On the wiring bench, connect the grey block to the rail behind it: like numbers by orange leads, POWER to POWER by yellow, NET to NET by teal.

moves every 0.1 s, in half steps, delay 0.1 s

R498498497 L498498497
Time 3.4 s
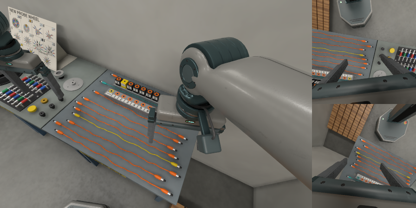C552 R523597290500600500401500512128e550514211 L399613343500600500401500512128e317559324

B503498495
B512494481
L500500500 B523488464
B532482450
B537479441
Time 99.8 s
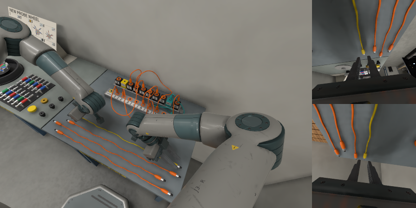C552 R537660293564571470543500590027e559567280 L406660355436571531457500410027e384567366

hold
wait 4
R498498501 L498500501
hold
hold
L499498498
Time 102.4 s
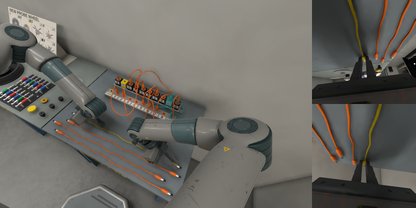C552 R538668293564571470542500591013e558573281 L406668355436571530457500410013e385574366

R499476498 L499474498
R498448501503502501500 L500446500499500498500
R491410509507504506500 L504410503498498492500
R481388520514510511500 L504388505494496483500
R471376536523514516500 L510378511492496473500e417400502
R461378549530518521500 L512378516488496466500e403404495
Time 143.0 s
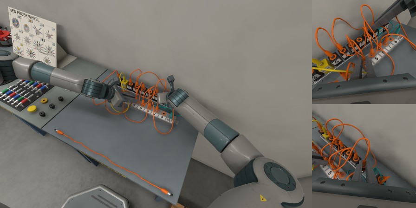C552 R525650383489571570599500515013e570586261 L486658378562569537551500414013e361596362

hold
hold
R498496496500500500500
hold
hold
hold
R499498498
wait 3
R499498498500500500510 L497498499501498502510
R499498498500500500509 L497498499501498502509
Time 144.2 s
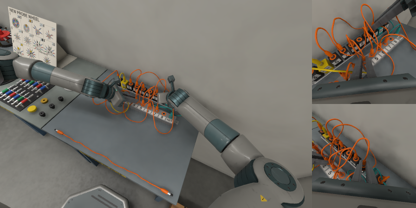C552 R525650383489571570599501515013e570586261 L486658378562570536551500414013e361595363

hold
L499500498500500500500
R498492496 L496494497
R500470487501500497500 L490476494
R502444477 L481450487
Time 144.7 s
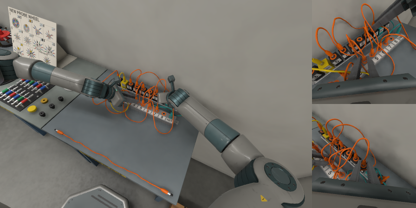C552 R525649383488571570599501515022e570586261 L485658378561570537552500414022e361595363

R504420461495498494500 L469418481501504506500e482436513
R500406449489494490500 L459392475500508513500e484406517
R499408441480488485500 L452380474499512525500e493376519
R498416435474484482500 L449380471497516532500e496366515
R496430427470482479500 L443392469498518538500
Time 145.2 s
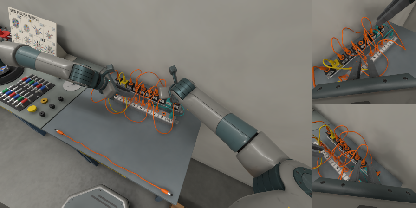C552 R525633374491576565598495519022e574575257 L478639374557575534548504412022e357582365

R496442418467482478505 L437410465497518541505
R497462404465482477500e500428496 L427434457496518544500
R498478393464482475500 L418458453496520544500
R497494382463480473500 L409482448496520544500
R497506376463480473500 L401500445497520546500e496450495
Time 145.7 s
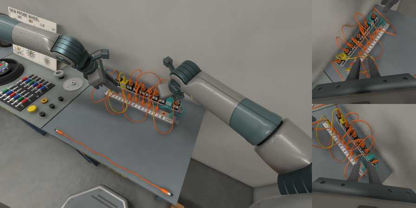C552 R525624356498589545593485534027e575559256 L464624367537589527532515407027e357559366

R497512371463480473500 L398510444497520546500e500458496
R498516368461480474500 L398514442497520546500e505464496
R499516368461480474500 L398516442497520546500e507472497
R499514368461480474500 L396514443497520546500e512476497
R499514368463480473500 L396514443497520546500e514478498
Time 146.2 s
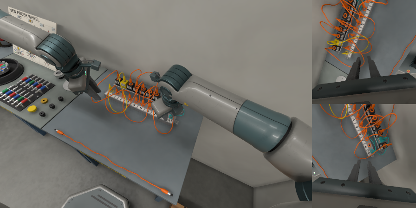C552 R525626329511597522583479552027e575552253 L443627355511597522513521403027e355550365

R499512368463480473500 L396512443497520546500e517480499
R499512368463480473500 L396512443497520546500e520482500
R499512368461480474500 L397512445497520546500
R500512369461480474500 L397512447497520546500
R499514372461480474500e484492532 L400514448497520546500
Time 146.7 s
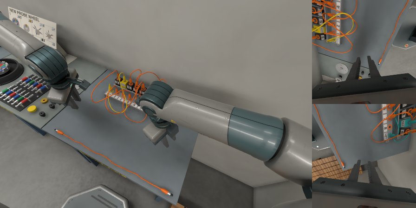C552 R525629302528596500570480568027e574548253 L422629344483596521492520402027e358546364

R500524378463480473500e478502543 L405522448497520546500
R501536389464480475500e476516551 L411536451497520546500
R500556402464480475500e466534569 L422556457497520546500
R499574414464482475500e450534590 L435574465496520544500e591542506
R498592430466482474500e438552602 L446592470498518543500e609550506
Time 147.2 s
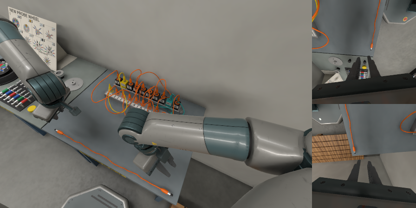C552 R525637279546587482556488582027e570549262 L404637334457587524472513405027e367549365

R497600442468482475500 L456600477499518540500e609568502
R497596453473484480500 L464596480498516534500
R497584461477486484500 L472584482498514528500
R498562472483490488500 L481562487499510521500
R497540484489494492500 L489540490500506513500
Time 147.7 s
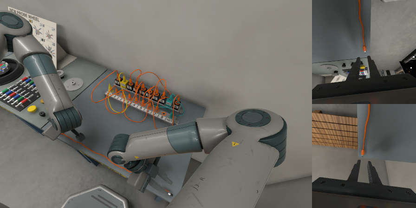C552 R525657268562573471545498589027e558564281 L395657330439573529459502409027e388563366

R498520490 L493520494
hold
hold
hold
R499500498 L499502498
R499510498 L499510498
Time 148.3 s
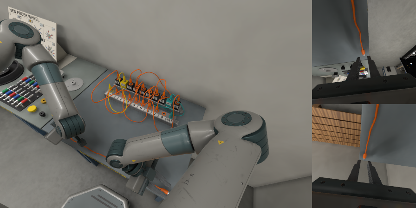C552 R525660267564570470543500590027e555570284 L394661329436571530457500410027e392569365

R499520498 L499520498500502500500
R499530498 L499530498
R501534497500502500500 L499534498
R501532497 L499530498
R499524498 L499524498
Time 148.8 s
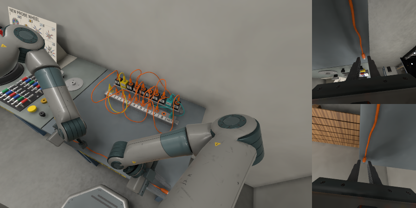C552 R526666267564570469543500590027e555574284 L394666329436571531457500410027e392573364

R499514498501500502500
hold
hold
R499500498500500500473 L499500498500502500473
hold
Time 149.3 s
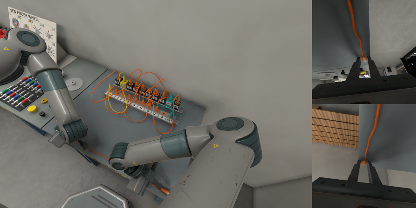C552 R526668267564571469544500590027e555576284 L394668329436571531456500410027e393576364

hold
hold
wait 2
R499476498 L497478499
R499450498501500502500 L500450500499498498500
R498414505507504506500 L508414503500496491500
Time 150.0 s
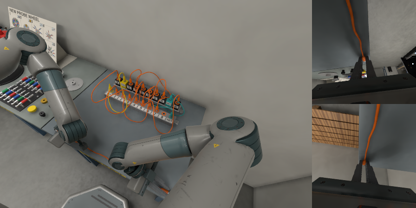C552 R526667267563571469544500590013e555576284 L394667329436571531456500410013e393575364

R497392512513508509500e523444483 L519392507500490482500e458394509
R498380523523514516500e549378439 L531380514502486472500
R500380533528518522500 L545380521502482466500
R501386548532520527500 L560388529501480460500
R497404555534520526500 L570404536502480457500
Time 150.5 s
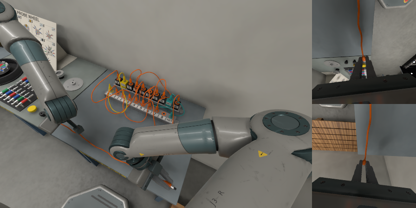C552 R525644271553581475551493586013e563556275 L400644332447581527464507407013e383554366

R498426567533520524500 L581424546502480457500
R500446580535520523500 L594442555502480457500
R501466592536520525500e530482433 L606462565502480457500
R503480600536520525500 L616474572504480456500
R503486605536520525500 L622482575504480456500e483504501
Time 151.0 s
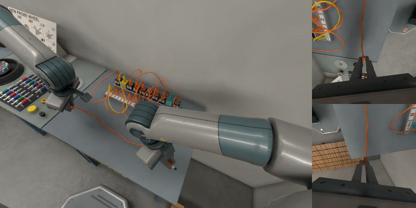C552 R525632285536592488564484575013e572543256 L417631341468592521480516403013e368541364

R501490606536520525500 L624486574503480454500e490512502
R502492607536518525500 L626486575503480454500e502518504
R500492608537518527500 L624486576503480454500e503524505
R500490608537518527500 L625486578505480454500e512528506
R502490607539520526500 L625486578505480454500e514532507
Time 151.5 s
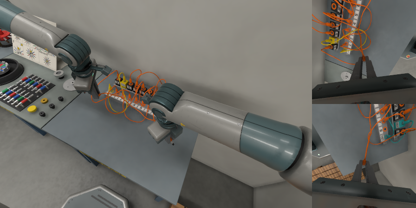C552 R526630310516598511578480559013e576546248 L446628359498598520503520402013e366543364

R502490607538520524500 L625486578505480454500e519534507
R503488609536520525500 L625484578503480454500
R503488609536520525500 L625484578503480454500
R501488610537520527500 L626482580503480454500
R502488607537520527500e504540503 L624482581505480454500
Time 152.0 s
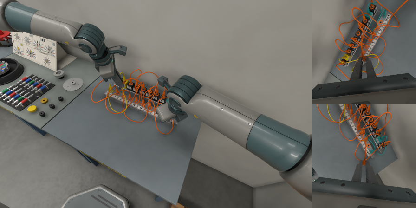C552 R527627333502594534589483542013e579552245 L472624376525594523524517404013e370549366

R502488607539520526500e504538503 L623482579505480455500
R501496601538520524500e503544505 L616490572505480455500
R499510591536520525500e500554509 L609502562504480456500
R493542570535518523500 L587528543504480456500
R488572545533516522500 L563556521503482459500
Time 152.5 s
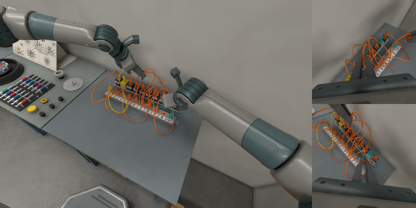C552 R528627355492582557597492525013e579560245 L497622391549582530542509410013e378558366

R486596522529514519500 L539578504503484465500e502596499
R484602508520510515500 L523588493501488475500e498590496
R487596502513506509500 L511586490501494484500e502576495
R490584498 L504578494
R495562498 L500560496
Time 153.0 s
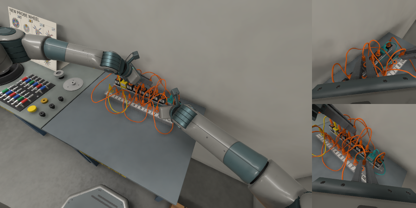C552 R526644359489571570599499516013e580579243 L505636393560571536551501414013e379576366

R496542497 L498540496
R496522497 L496522497
R496510497
hold
hold
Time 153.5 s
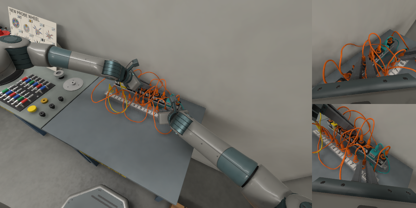C552 R526653359489570571599500516013e579585242 L505645393561570537551500414013e379582365

L499498498
hold
R497500499 L499500498
R496504500500502500500 L497504499
R496510500 L497510499
R496516500 L497514499
R496520500e495508509 L497518499
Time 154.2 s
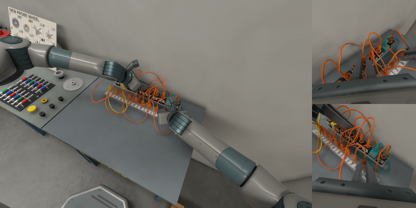C552 R526654359489570571599500515013e579586243 L505647393561570536551500414013e379583365

R497522499 L499520498
R497524499 L497522499
R497528499 L497526499
R497526499 L497526499
R497526499
